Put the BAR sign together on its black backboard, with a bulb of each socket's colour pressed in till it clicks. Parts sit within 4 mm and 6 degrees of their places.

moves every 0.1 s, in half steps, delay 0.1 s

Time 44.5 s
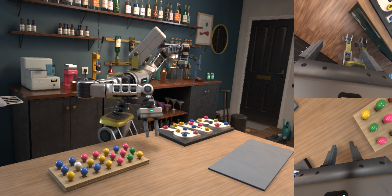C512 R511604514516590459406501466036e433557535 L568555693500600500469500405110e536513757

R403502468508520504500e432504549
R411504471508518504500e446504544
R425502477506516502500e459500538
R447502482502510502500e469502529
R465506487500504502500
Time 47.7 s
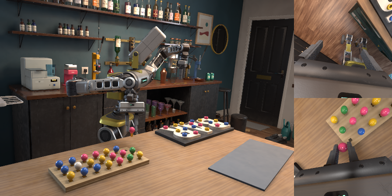C512 R495596513511593464404500472025e419558545 L568555693500600500469500405110e536513757

R589496567500464500500e556496458
R589500573500464500500e564496456
R589500575500464500500e572494455
R587500575502466500500e580494457
R585500577502466500500e587496463
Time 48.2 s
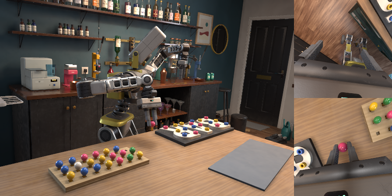C512 R516595530521593468417499444025e433557535 L568555693500600500469500405110e536513757

R583500579500464498500
R583500581500464498500
R581500583500464500500
R577500585500464500500
R575500587502466500500
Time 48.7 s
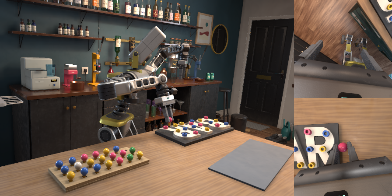C512 R539595553530593477440499420025e460555527 L568555693500600500469500405110e536513757

R573500587502466500500e604490506
R573500589500464498500
R570498591500464498500
R568500594502464500500
R566500594500466500500
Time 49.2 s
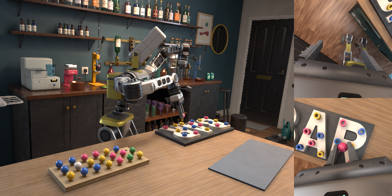C512 R559595577535593488469500405025e489554529 L568555693500600500469500405110e536513757

R564500594500466498500
R555504586500464498500
R547510574502464498500
R538522559502476500500
R530534545500490500500e539508531
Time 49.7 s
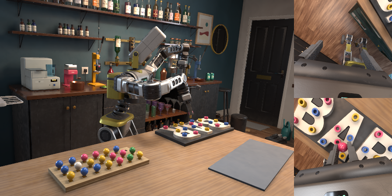C512 R574597600537593501501500400025e511555540 L568555693500600500469500405110e536513757

R517536525
R504528508
R498516500
R500506498
hold
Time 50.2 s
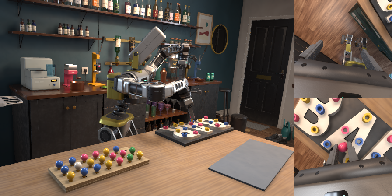C512 R577604605537593501503500400025e517557544 L568555693500600500469500405110e536513757

hold
R498506500
R498512500
R500516498
R500516498
R500518500
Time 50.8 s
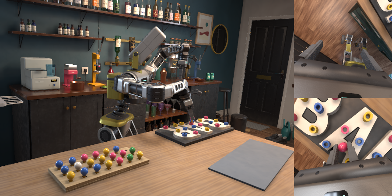C512 R577606605537593501503500400025e516558544 L568555693500600500469500405110e536513757

R500522500
R502528500
R500534500
R500546500
R500554498
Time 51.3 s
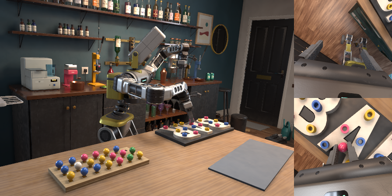C512 R577609605539592501503500400025e516560544 L568555693500600500469500405110e536513757

hold
R500554498
hold
hold
R500528498
R500508498
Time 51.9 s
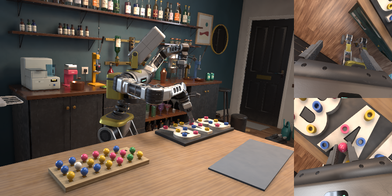C512 R577609605542591501503500400025e516561543 L568555694500600500469500405110e536513757

R500502500
R502502500500500504512
hold
R500498500
R498480500
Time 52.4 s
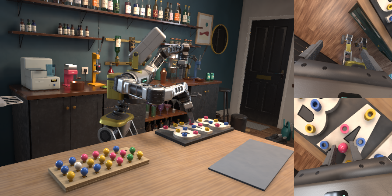C512 R577610605537593501503500400037e516561544 L568555693500600500469500405110e536513757

R498464496
R485454479
R472454457500502498500
R464468439500516500500e449480464
R459484431500530500500e443486462
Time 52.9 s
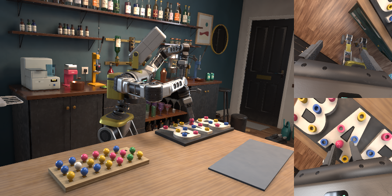C512 R574600600538593501503500400037e512557540 L568555693500600500469500405110e536513757

R451496420500534500500e430496461
R445500410500532500500e416500461
R440502406500532502500
R440502406500530502500
R442498406500530500500
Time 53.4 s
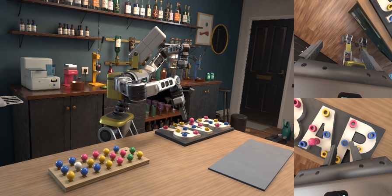C512 R560598578536593490474500403037e491555530 L568555693500600500469500405110e536513757

R440500406500530500500
R440502406500530500500
R440502406500530502500
R440500406498530502500
R440500406498530500500
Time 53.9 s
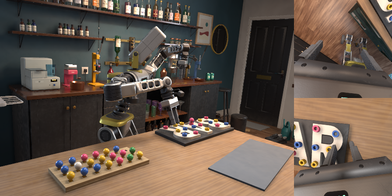C512 R542598549531593480445501416037e459556527 L568555693500600500469500405110e536513757

R440500406500530500500
R440500406500530500500
R440500406500532500500
R440500408500532500500e445502518
R438500408498530502500e453504518
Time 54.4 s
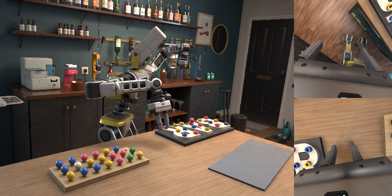C512 R526598524525593472424501435037e439556532 L568555693500600500469500405110e536513757

R438500406498530502500e461504518
R440502406500530500500
R441502410500530500500
R447502422498532500500
R455506434498534500500
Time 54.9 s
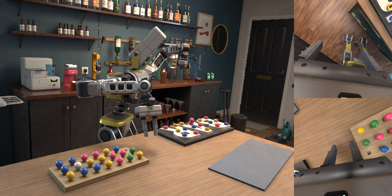C512 R511599501516593467410500457037e432556536 L568555693500600500469500405110e536513757

R462516443500522500500
R468524451
R481526469
R494524488
R500516500
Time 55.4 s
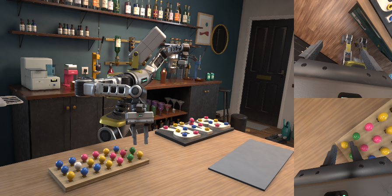C512 R501604486511593465404501472037e430555537 L568555693500600500469500405110e536513757

Re500506498
hold
R500500500
R500504500
R500514500
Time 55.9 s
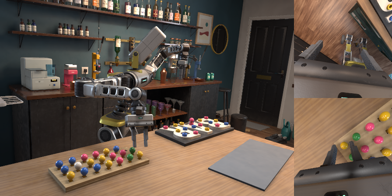C512 R501605487511593464404500472037e430556537 L568555693500600500469500405110e536513757

R500526500
R500536500
R500540500
R500534500
R500522500
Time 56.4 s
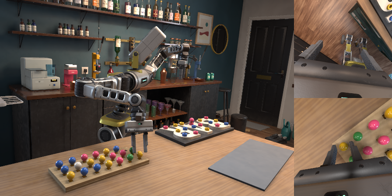C512 R501612487511593464404500472037e430556537 L568555693500600500469500405110e536513757

R500510500
R500504500
hold
R500500500500500500479
hold
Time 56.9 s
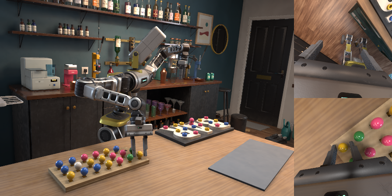C512 R501616486511593464404500472037e430555537 L568555693500600500469500405110e536513757

hold
hold
R500498500
R500486500
R500470500
R502450502
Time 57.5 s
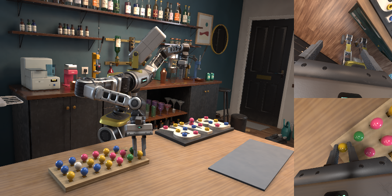C512 R501614486511593464404500472025e430555537 L568555693500600500469500405110e536513757

R506434506
R525430523e514508489
R544436544500498502500
R552456552498486502500
R554480552500474500500
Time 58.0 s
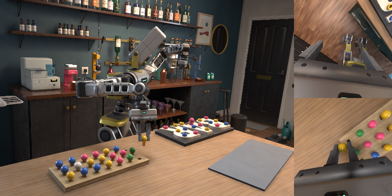C512 R506598492511593464404500471025e433556535 L568555693500600500469500405110e536513757

R562494560502468500500
R573498571500470500500
R577500577500472500500
R575500577500474500500
R575500575502474500500
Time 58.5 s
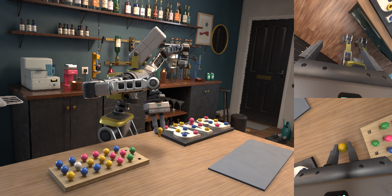C512 R524595509519593468415499447025e442556531 L568555693500600500469500405110e536513757

R575500575502474498500
R577502577500474498500
R577500577500472500500
R575500577500474500500e580494493 Le500500500
R575500575500474500500
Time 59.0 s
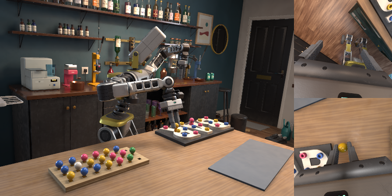C512 R545595530527593474431500428025e461556527 L568555693500600500469500405110e536513757

R575498575500474500500
R575500577502474500500
R575500577500474498500
R575500577500474498500
R575500577500474500500
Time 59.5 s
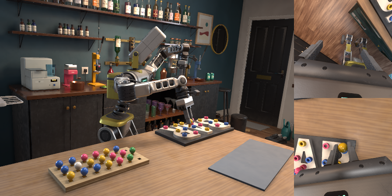C512 R565595551532593481450500413025e485555528 L568555693500600500469500405110e536513757

R575500577500472500500e579494529
R573500575500472498500
R571502571500472498500
R562506564500472500500
R552510556502476500500
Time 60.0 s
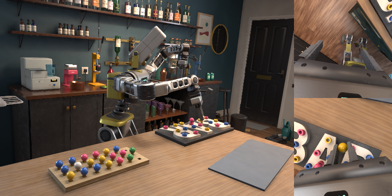C512 R585596572536593490474499403025e507555537 L568555693500600500469500405110e536512757

R542524544502486498500
R531536533
R517536517
R506526506500500500500
R500514500
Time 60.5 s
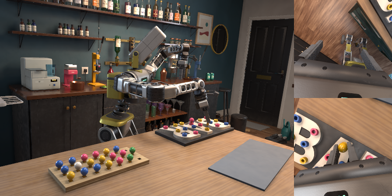C512 R596602583537593495486500401025e516558544 L569555693500600500469500405110e536512757

hold
hold
hold
R500506500
R500510500
R498514500
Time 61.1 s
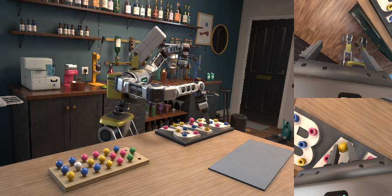C512 R596605583537593495486500401025e517559544 L568555693500600500469500405110e537512757

R498516500
R500518498
R500518498
R500526500
R500534500
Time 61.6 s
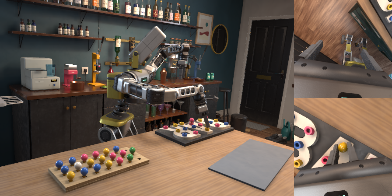C512 R595609583537593495486500401025e516561544 L568555693500600500469500405110e536512757

R500546500
R500552498
R498554498
hold
hold
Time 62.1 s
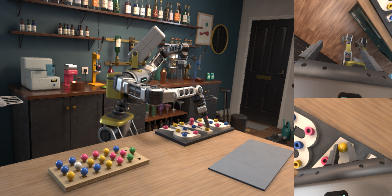C512 R596609583541591495486501401025e515562543 L568555694501600500469500405110e537512757

hold
R500530498
R500510498
R500504500
R500504500498500504512
hold
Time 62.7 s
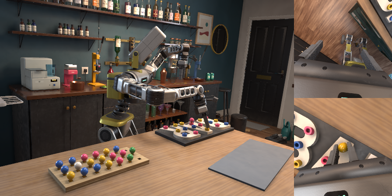C512 R595609583538592495486501401025e516562544 L568555693500600500469500405110e537513757

hold
hold
R500496500
R500482500
R498466498e500478498
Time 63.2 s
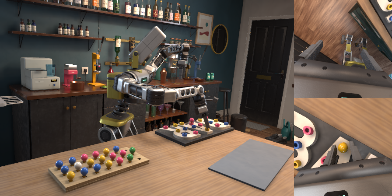C512 R595609583537593494486500401037e516562544 L568555693500600500469500405110e536512757

R479454487
R461454471500502500500
R446468460502514500500
R438484454502528502500
R426494447502532504500
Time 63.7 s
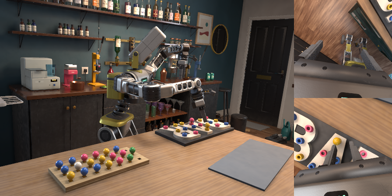C512 R588599577537593493482500402037e510557539 L568555693500600500469500405110e536513757

R418498439502532504500
R411500435500530504500
R411502435500528504500
R412502437502528504500
R412502437502530504500
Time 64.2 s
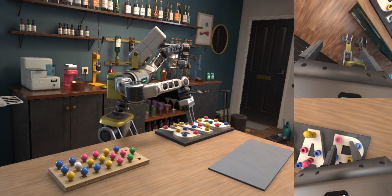C512 R566598561531594484454500411037e490556529 L568555693500600500469500405110e536513757

R412500437500530502500
R414500437500528502500
R412500437502528504500
R412502437502528504500
R412500437502528504500
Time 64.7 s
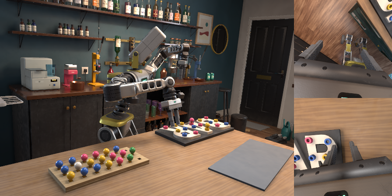C512 R542598544524595478432501427037e463556527 L568555693500600500469500405110e536513757

R412500437502528502500
R412500439502530502500
R414500439502530502500e417502533 Le500500502
R414500437502528502500
R412502437502528502500
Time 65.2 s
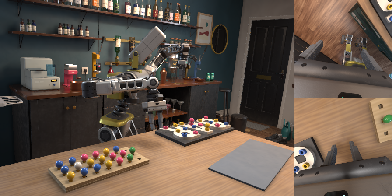C512 R517598527516595475415501448037e438556533 L568555693500600500469500405110e536513757

R412502439502528502500
R412500439502528502500
R412500439502530502500e449506536
R414500439502530502500e461506533
R424502447502532502500e473502525
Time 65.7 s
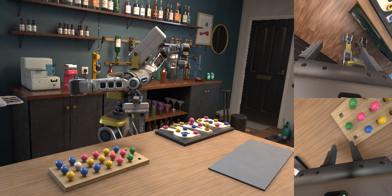C512 R493598510508596474404501473037e420556544 L568555693500600500469500405110e537513757

R436506456502530502500e481500519
R447516464500520502500
R455524468
R471526479
R490524492
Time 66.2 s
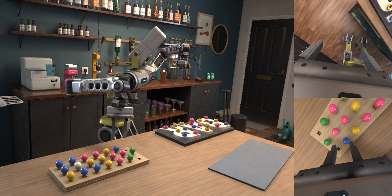C512 R476602498502597474400500493037e414556550 L568555693500600500469500405110e536513757

R500516500
hold
hold
hold
R500512500
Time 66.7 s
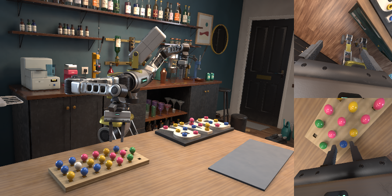C512 R475605498502597474400500493037e413556551 L568555693500600500469500405110e536513757

R500528500
R500538500
R502540500e500506498
R502534500e500506498
R500522500e500504498
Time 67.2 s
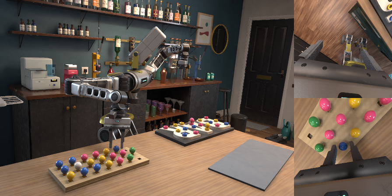C512 R475614498501597474400500493037e413557551 L568555693500600500469500405110e536513757

R500510500
hold
hold
R500500500500500500479
hold
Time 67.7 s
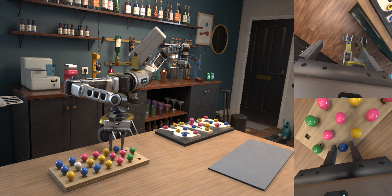C512 R475616498502597474400500493036e413557550 L568555693500600500469500405110e536513757

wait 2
R500498500
R500484500
R500466500
R502444502
R508430508500498500500
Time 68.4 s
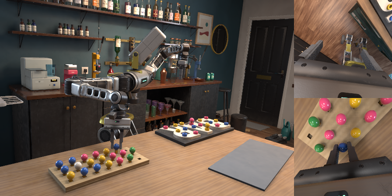C512 R475612498502597474400500493024e413557551 L568555693500600500469500405110e536513757

R527432525500494500500e510502488
R546442542500486500500e517506481
R560462552500476500500
R566480560500468500500
R575492567500464500500
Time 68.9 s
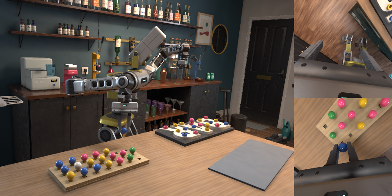C512 R484596506504596474402500483024e416557548 L568555693500600500469500405110e537513757

R581498573502464500500
R585502577502464500500e551500460
R585502577500466500500e556502458
R583500577500466500500e568502455
R583500577502464500500
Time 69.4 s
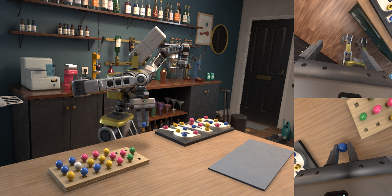C512 R506595525512596477413499451024e428556538 L568555693500600500469500405110e537513757

R585500577502464500500
R585500579500466498500
R583500579500466498500
R583500577500466500500
R583500577502466500500
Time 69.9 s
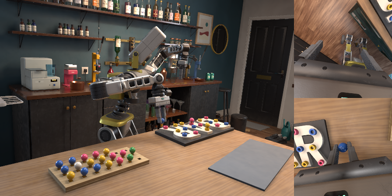C512 R529595547519596482433499425024e453555528 L568555693500600500469500405110e536513757

R583500577502464500500e608496498
R583500577500464498500e606494506
R581502575500464498500
R569504565500464500500
R556508554500466500500
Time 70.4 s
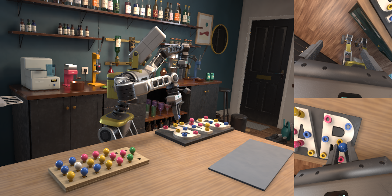C512 R551595568524597490462500408024e484555528 L568555693500600500469500405110e537513757

R548522544500478498500
R539536537
R523536521
R508530508
R500516500
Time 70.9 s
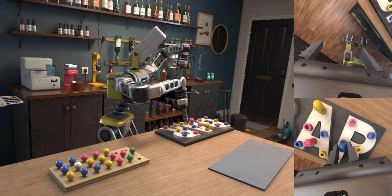C512 R563602579525597493477499403024e498558532 L569555693500600500469500405110e537513757

hold
hold
hold
R498506502
R498512502
R498516500
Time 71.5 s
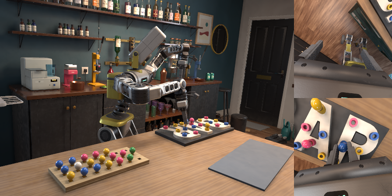C512 R563604579526596494477500403024e498559532 L568555693500600500469500405110e537513757

R500516500
R500516500
R500520500
R500526500
R498534500
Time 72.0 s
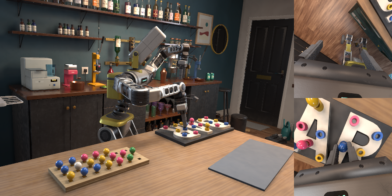C512 R563609579526596494477500403024e497561532 L568555693500600500469500405110e537513757

R498546500
R498550500
R496532500e500506500
R496512500e500494498
R496508500
